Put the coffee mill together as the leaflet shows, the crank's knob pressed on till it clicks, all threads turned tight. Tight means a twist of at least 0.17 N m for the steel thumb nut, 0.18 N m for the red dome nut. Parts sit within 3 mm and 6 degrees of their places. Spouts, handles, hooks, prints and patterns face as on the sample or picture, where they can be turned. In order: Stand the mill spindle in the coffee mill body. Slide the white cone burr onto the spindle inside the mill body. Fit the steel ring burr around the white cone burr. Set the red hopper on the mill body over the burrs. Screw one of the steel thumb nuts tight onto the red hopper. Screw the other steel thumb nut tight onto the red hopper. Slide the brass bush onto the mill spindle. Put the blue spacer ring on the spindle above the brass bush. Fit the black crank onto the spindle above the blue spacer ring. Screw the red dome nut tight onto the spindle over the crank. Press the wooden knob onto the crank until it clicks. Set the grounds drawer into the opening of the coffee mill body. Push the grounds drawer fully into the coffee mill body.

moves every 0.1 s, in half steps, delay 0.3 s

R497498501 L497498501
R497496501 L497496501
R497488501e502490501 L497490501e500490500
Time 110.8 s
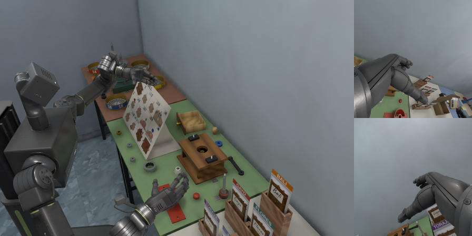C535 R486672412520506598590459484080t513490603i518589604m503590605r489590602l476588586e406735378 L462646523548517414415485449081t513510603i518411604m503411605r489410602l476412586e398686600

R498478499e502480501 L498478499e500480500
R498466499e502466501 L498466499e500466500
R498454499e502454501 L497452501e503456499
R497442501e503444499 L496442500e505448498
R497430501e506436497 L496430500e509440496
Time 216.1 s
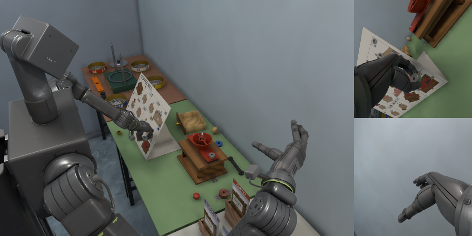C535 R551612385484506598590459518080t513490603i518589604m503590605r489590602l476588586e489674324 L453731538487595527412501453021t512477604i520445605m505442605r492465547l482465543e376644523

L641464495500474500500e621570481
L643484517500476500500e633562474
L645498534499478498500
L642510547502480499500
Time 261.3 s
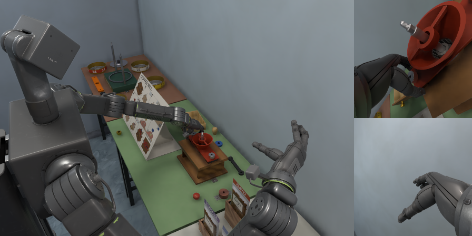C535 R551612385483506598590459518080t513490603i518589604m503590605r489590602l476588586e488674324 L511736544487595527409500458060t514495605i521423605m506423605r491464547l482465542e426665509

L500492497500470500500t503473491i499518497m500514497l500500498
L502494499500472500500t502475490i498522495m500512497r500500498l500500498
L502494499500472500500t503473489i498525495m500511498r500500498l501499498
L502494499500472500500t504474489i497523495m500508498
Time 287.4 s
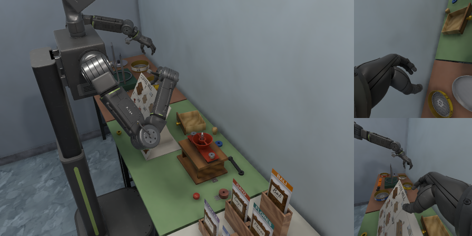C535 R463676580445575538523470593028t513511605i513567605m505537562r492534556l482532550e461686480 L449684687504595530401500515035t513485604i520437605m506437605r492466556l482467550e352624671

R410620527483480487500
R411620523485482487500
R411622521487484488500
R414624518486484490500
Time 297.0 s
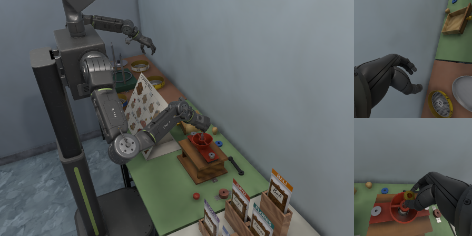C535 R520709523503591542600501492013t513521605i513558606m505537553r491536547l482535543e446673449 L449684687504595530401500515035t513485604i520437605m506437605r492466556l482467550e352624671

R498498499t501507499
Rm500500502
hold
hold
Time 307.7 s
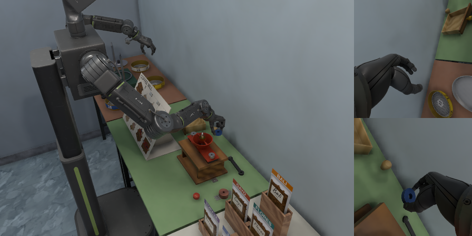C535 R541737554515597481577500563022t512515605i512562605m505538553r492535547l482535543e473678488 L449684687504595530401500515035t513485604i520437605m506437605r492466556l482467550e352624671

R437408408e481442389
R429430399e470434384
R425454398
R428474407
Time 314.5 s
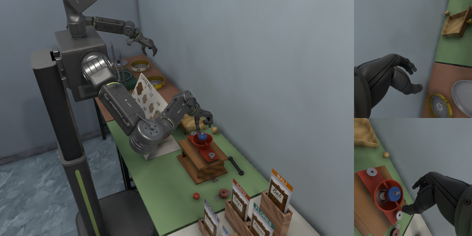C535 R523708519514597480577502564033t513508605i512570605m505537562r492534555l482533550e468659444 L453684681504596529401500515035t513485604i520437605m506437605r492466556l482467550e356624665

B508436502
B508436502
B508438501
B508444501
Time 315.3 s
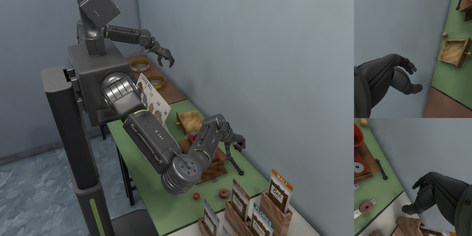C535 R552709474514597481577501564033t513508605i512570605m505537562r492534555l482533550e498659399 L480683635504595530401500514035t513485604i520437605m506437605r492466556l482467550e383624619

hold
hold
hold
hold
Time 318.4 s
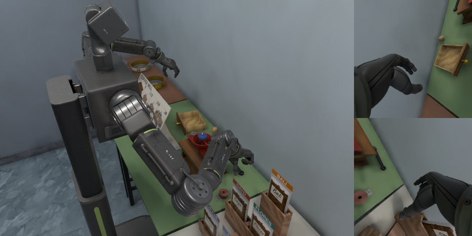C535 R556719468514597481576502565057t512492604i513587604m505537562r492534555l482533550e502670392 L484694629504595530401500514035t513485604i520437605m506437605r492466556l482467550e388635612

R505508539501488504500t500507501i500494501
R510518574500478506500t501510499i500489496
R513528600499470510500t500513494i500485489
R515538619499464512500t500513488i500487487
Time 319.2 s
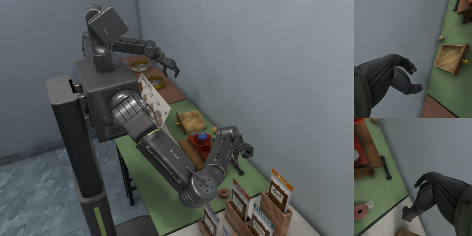C535 R558724484511598482564507576034t513507596i513570593m505537562r492534555l482533550e507677403 L484694629504595530401500514035t513485604i520437605m506437605r492466556l482467550e388635612

R503578620502452515500t500504499i500495500
R495584615500452515500i500496500
R488588611500452515500t500499500
R482592605500452513500t500501500
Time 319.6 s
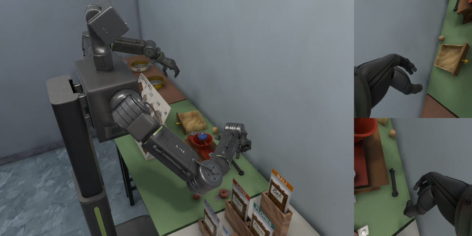C535 R560734504507599484543511589018t514518591i514560592m505537562r492534555l482533550e513683421 L484694629504595530401500514035t513485604i520437605m506437605r492466556l482467550e387635612

R478590598502456513500t501504500
R479576579501462511500t500502499i500498499
R483558560502472509500t500504499i501495498m500500498r500500498l500500499
R488536534501482504500t500499500i500499500m500500501r499500500l500500501
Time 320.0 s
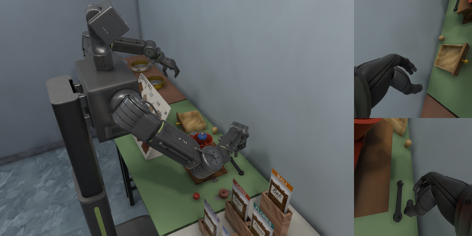C535 R559748521502599485518514597015t514519590i514557592m505537562r492534555l482533550e516685441 L484694629504595530401500514035t513485604i520437605m506437605r492466556l482467550e387635612

R491518516t500501501i499502501m500500501
Ri499503501r500500501l500500501
hold
hold
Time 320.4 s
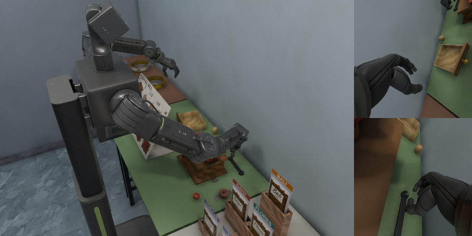C535 R556757531499599486502514599011t514521590i515554591m505537561r492534555l482533550e514685459 L484694629504595530401500514035t513485604i520437605m506437605r492466556l482467550e387635611

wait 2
R501508498
R500516500502498501500
R500526500
R500530500
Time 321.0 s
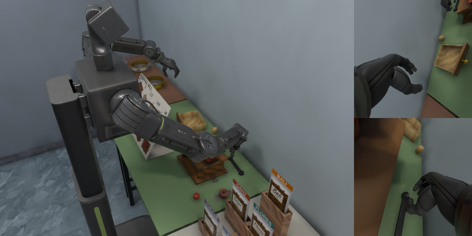C535 R556758531500599486501514599012t514522591i514557592m505537562r492534555l482533550e514684461 L484694629504595530401500514035t513485604i520437605m506437605r492466556l482467550e387635611

R499530498
R499526498
R499518498
hold
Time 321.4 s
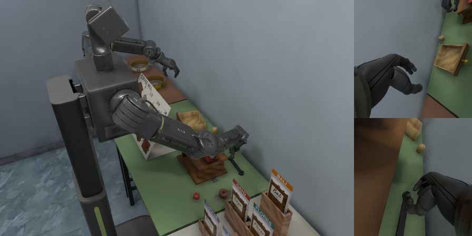C535 R556761532499599486501514599012t514522591i514557592m505537562r492534555l482533550e513684465 L484694629504595530401500514035t513485604i520437605m506437605r492466556l482467550e387635611

hold
Rt500503500i500497500
R497498497t501505500i501495500
hold
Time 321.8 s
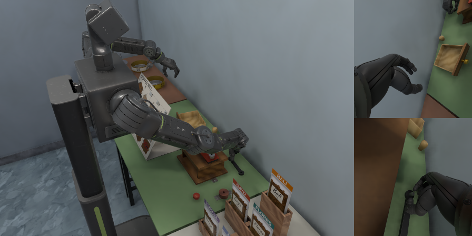C535 R556765532499599486500514599012t514522591i514557592m505537562r492534555l482533550e512683470 L484694629504595530401500514035t513485604i520437605m506437605r492466556l482467550e387635611

Ri500495500
Ri500495500
Rt500501500i501495500
Rt500502500i501495500
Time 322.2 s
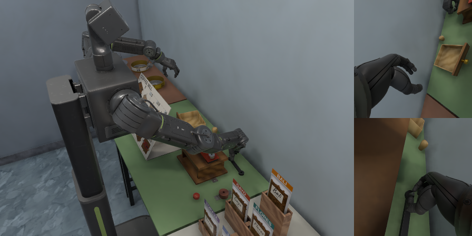C535 R556765532500599486501514599006t515526591i515553592m505537562r492534555l482533550e512683470 L484694629504595530401500514035t513485604i520437605m506437605r492466556l482467550e387635611

Rt500503500i501495500
Rt500499500i500499500
Rt500503498i500497498m500500499r500500499l500500499
Rt501508495i501494495m500500497r500500497l500500498
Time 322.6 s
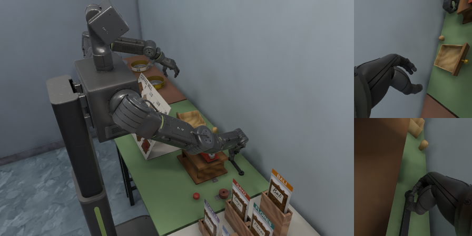C535 R556765532500599486501514599002t515528591i516548592m505537562r492534555l482533550e512683470 L484694629504595530401500514035t513485604i520437605m506437605r492466556l482467550e387635611

Rt501511494i502491494l501500498
Rm500500497l501500498
Rt501510495i502491495m500500497r500500498l501500498
Rr500500498
Rm500500497r500500498l500500498
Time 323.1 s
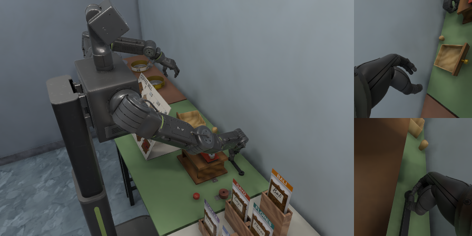C535 R556765532500599486501514599000t515529590i516546591m505537560r492534553l482533549e512683470 L484694629504595530401500514035t513485604i520437605m506437605r492466556l482467550e387635611

Rr500500498l500500498
hold
Rm500500498r500500498l500500498
hold
hold
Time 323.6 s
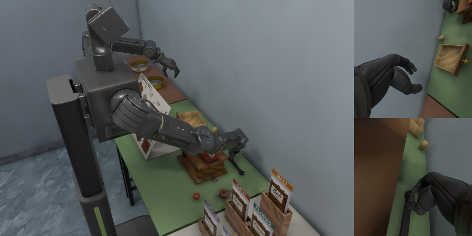C535 R556765532499599487501513599000t514529590i516546591m506537556r492534550l482533546e512683469 L484694629504595530401500514035t513485604i520437605m506437605r492466556l482467550e387635611

Rm500501498r500501499l500501499
R497496497
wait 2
Rr499501499l500501499
hold
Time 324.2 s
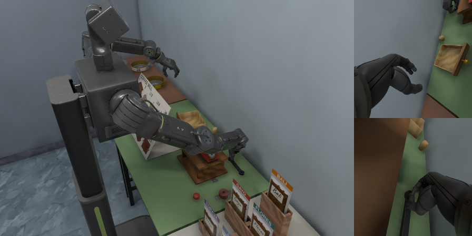C535 R556765532499599487501513599000t514529590i516546591m506538553r492534548l482534544e512683469 L484694629504595530401500514035t513485604i520437605m506437605r492466556l482467550e387635611

hold
R509498496500514500500
R520498497500526500500
R528496498500538500500
R530496496500544500500
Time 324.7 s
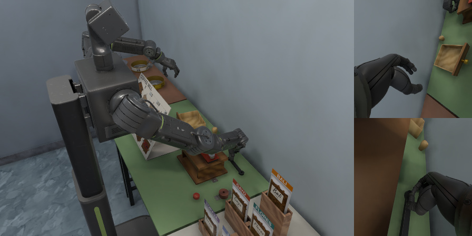C535 R556765532499599487501513599000t514529590i516546591m506538553r491535547l482535543e512684469 L484694629504595530401500514035t513485604i520437605m506437605r492466556l482467550e387635611

R533496493501548498500
R534498489501548498500
R534498483501548498500
R532498476500548500500
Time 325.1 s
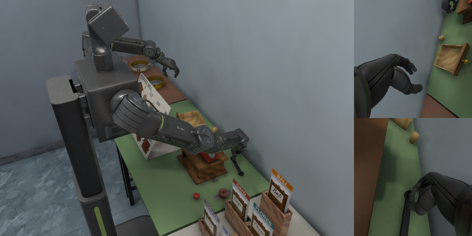C535 R560765532496599487520514597000t514529590i516546591m506538553r491535547l482535543e512683470 L484694629504595530401500514035t513485604i520437605m506437605r492466556l482467550e387635611

R530498469500550500500
R527498464500550500500
R527496458500550500500
R526498455500548500500
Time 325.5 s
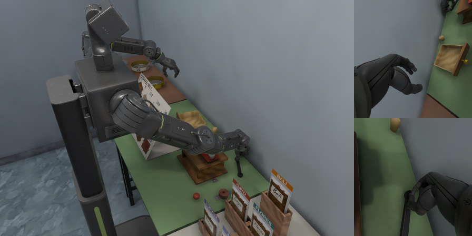C535 R566765529493599488544514589000t514529590i516545591m506538553r491535547l482535543e512683469 L484694629504595530401500514035t513485604i520437605m506437605r492466556l482467550e387635611

R524498455500548500500e507506460
R520496454500548500500
R518496453499548502500t503510496r500501500
R515498456499550502500
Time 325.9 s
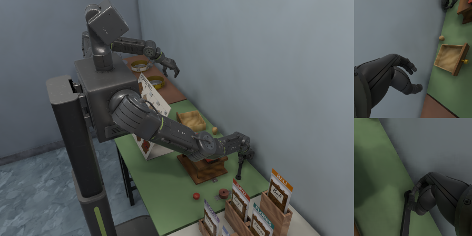C535 R570765524491599490566513574000t514529590i516545591m506538553r491535547l482535543e513685462 L484694629504595530401500514035t513485604i520437605m506437605r492466556l482467550e387635612

R514498458500550500500
R514498460500550500500
R514498460500548500500
R513498462500548500500
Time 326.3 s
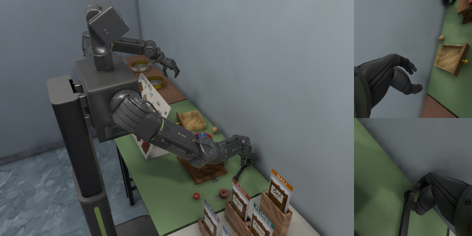C535 R573765517488599493583514555000t515529590i516546591m506538553r491536547l482535543e513686457 L484694629504595530401500514035t513485604i520437605m506437605r492466556l482467550e387635612

R513498462500548500500
R513498464500548500500
R511498464500548500500
R509498463500548500500
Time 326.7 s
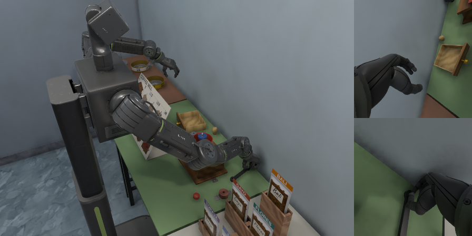C535 R575765512487599496594514531000t515529590i516546591m506538553r491536547l482535543e513688454 L484694629504595530401500514035t513485604i520437605m506437605r492466556l482467550e387635611

R509498463500548500500
R507498462500548500500
R505498462500550500500
R502498463500550500500
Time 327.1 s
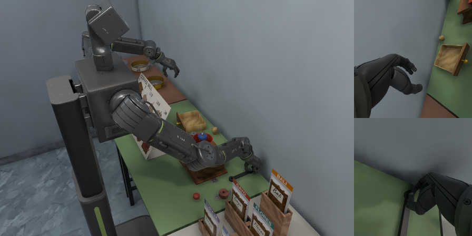C535 R577765506486599500599514506000t515529590i516546591m506538553r491536547l482535543e512689453 L484694629504595530401500514035t513485604i520437605m506437605r492466556l482467550e387635611

R499498462498548499500
R496498463498548499500
R492498462500548500500e500498500
R490498464500548500500e501500498
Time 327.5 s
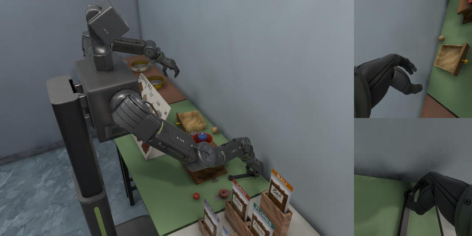C535 R578765501486599504597514480000t515529590i516546591m506538553r491536547l482535543e511689453 L484694629504595530401500514035t513485604i520437605m506437605r492466556l482467550e387635611

R485498464500546500500
R485498466500542500500
R488498476499530502500
Rt501507497i502493496
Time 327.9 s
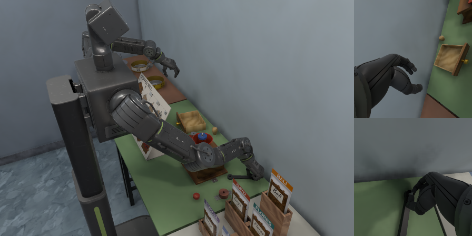C535 R577765496488599507589514456000t515529590i516546591m506538553r491536547l482535543e511690453 L484694629504595530401500514035t513485604i520437605m506437605r492466556l482467550e387635611

Rt500502499i500497499
R499498496500504500500t500499500i499500500
R499498498t500499500i498501500
Rt500498500i499502500
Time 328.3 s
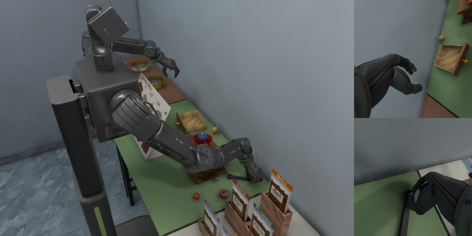C535 R575765492489599508581514443000t515529590i517546592m506538553r491536547l482535543e510690452 L484694629504595530401500514035t513485604i520437605m506437605r492466556l482467550e387635611

Rt501498499i500503499
Rt500494500i499508499m500500501r500499501l500499501
Rt499493501i499510500m500499505r500499504
Rt499496500r500499503l500498504
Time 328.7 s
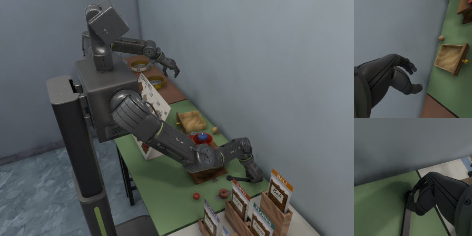C535 R576765492489599508580514441003t515527591i515548592m506538553r491536547l482535543e510690452 L484694629504595530401500514035t513485604i520437605m506437605r492466556l482467550e387635611

Rm500500505r500499506
Ri500501500m500500505r500499504
Rr500499504l501500504
Rm500499503r500500502
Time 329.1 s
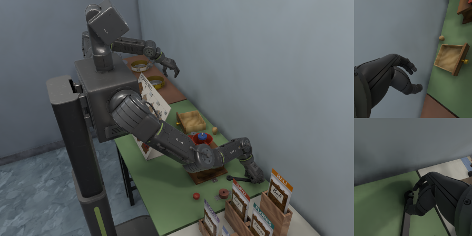C535 R575765492489599508580514442013t514521591i514557592m506537557r491535550l481533545e510690452 L484694629504595530401500514035t513485604i520437605m506437605r492466556l482467550e387635611

hold
Rr500500501
hold
hold
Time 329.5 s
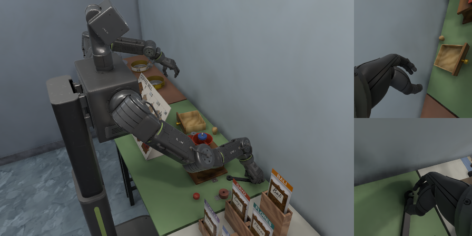C535 R575765492489599508580514442013t514521590i514558592m506536562r492534555l482533550e510690452 L484694629504595530401500514035t513485604i520437605m506437605r492466556l482467550e387635611

R499486498t499497500i499503500
R499470498
R499454498
R499446498t500499500i500501500
R501450498
R502462499
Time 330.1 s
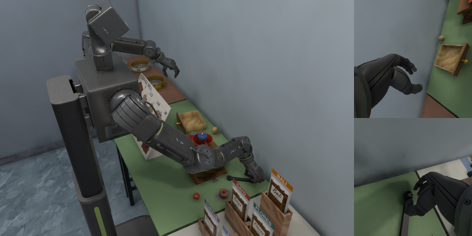C535 R575762492489599508580514442017t514519590i514560592m506536562r492534556l482533550e510690451 L484694629504595530401500514035t513485604i520437605m506437605r492466556l482467550e387635611

R502476499
R501488498502498501500
hold
hold
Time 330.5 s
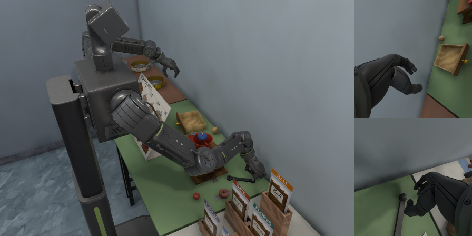C535 R576755492489599508580514442017t514518590i514561592m506536562r492534556l482533550e511690448 L484694629504595530401500514035t513485604i520437605m506437605r492466556l482467550e387635611

R499498498500500500500
hold
L499500496t500503500i500497500m500497500
L500504479496498499500t500504500i500496500m500496500
L502512457492496500500
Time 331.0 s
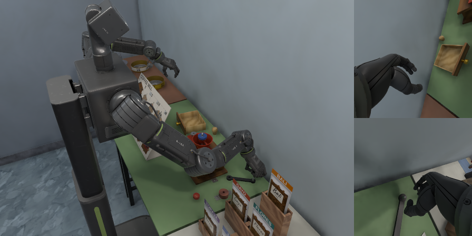C535 R576754492489599509580514442017t514518590i514561592m506536562r492534556l482533550e511690447 L484694629504595530401500514035t513485604i520437605m506437605r492466556l482467550e387635611

L507522425485494500500
L512530395482492499500
L518528374477490500500
L526522362475488499500
L531512357475488499500
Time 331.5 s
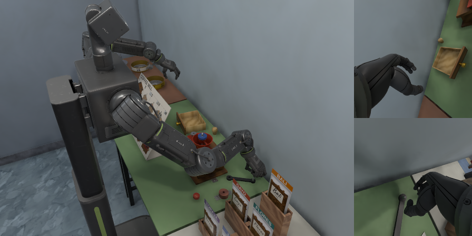C535 R576754493489599509580514442017t514518590i514561592m506536562r492534556l482533550e511690447 L484696624504596526401500512042t513488604i520433605m506433605r492466556l482467550e388635612

L538504357475488499500
L542496358475490499500
L543490359477490500500
L545486359478490498500
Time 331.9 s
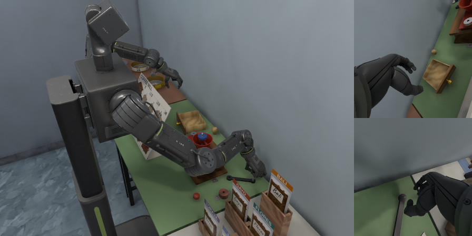C535 R576754492489599509580514442017t514518590i514561592m506536562r492534556l482533550e511690447 L488700604503599515400502506043t513488604i520433605m506433605r492466556l482467550e392639613

L548484358480490498500e600560500
L548486358480490498500
L548490358480490498500
L545494359480492498500
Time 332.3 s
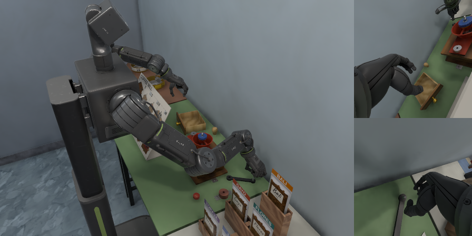C535 R576754492489599509580514442017t514518590i514561592m506536562r492534556l482533550e511690447 L495700582502600503400502500043t513488604i520433605m506433605r492466556l482467550e403648614

L544500359482492499500
L540508357482492499500e622562452
L538518357482492499500e625540449
L533528358484492499500e623520449
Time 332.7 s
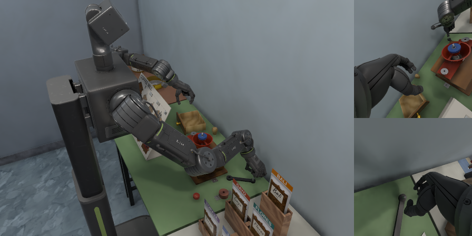C535 R576754492489599509580514442017t514518590i514561592m506536562r492534556l482533550e511690447 L502698560503600492400503494043t513488604i520433605m506433605r492466556l482467550e420658612

L530540361484492499500e616520440
L523552365486494498500e598536429
L518562368486494498500e578558419
L510572372486494498500e559570413
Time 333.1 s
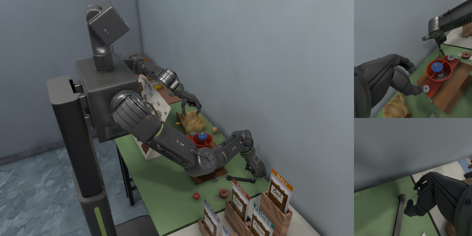C535 R576754492489599509580514442017t514518590i514561592m506536562r492534556l482533550e511690447 L509701538504598482401502489043t513488604i520433605m506433605r492466556l482467550e439666605

L505580376488494499500
L501588382488494499500
L496596386490496499500
L492602391490496499500e506572408
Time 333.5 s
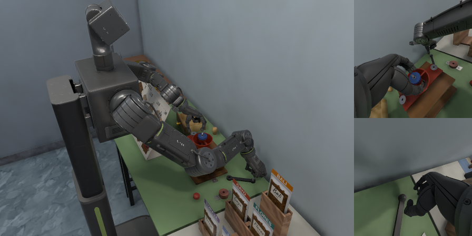C535 R576754492489599509580514442017t514518590i514561592m506536562r492534556l482533550e511690447 L513709517505597475401501486043t513488604i520433605m506433605r492466556l482467550e453673593

L489606397490496499500
L485612402492496498500
L481614407492496498500
L480616411492498498500
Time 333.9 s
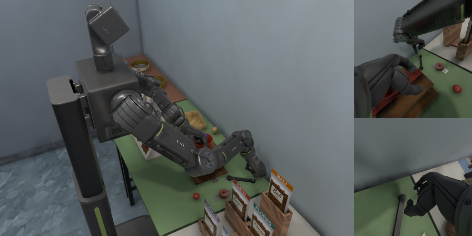C535 R576754492489599509580514442017t514518590i514561592m506536562r492534556l482533550e511690447 L513724499506595470401501483043t513488604i520433605m506433605r492466556l482467550e457685579

L479612417492498500500
L482594432
L484574447
L488546469498498499500
